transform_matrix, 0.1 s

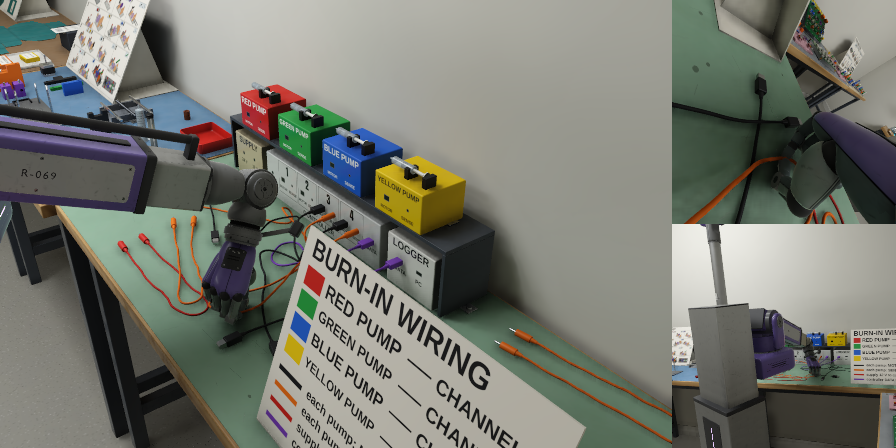R 485 72 795, -11 5 -99, -41 -91 0, 0, tips 19 40 102, 20 52 102, 7 33 70, -8 28 65, -17 31 56. Base. Camera 482 -861 1530, 16 84 -51, 98 -20 -1
matrix: 0.907 -0.406 -0.110 0.485 -0.403 -0.914 0.049 0.072 -0.120 0.000 -0.993 0.795; gripper: 0.000; thumb: 0.019 0.040 0.102; index: 0.020 0.052 0.102; middle: 0.007 0.033 0.070; ring: -0.008 0.028 0.065; little: -0.017 0.031 0.056
base: 0.000 0.000 0.000

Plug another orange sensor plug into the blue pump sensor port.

matrix: 0.908 -0.383 -0.172 0.467 -0.376 -0.924 0.075 0.059 -0.188 -0.003 -0.982 0.793; thumb: 0.020 0.054 0.094; index: 0.024 0.039 0.091; ring: -0.008 0.028 0.063; little: -0.016 0.031 0.057
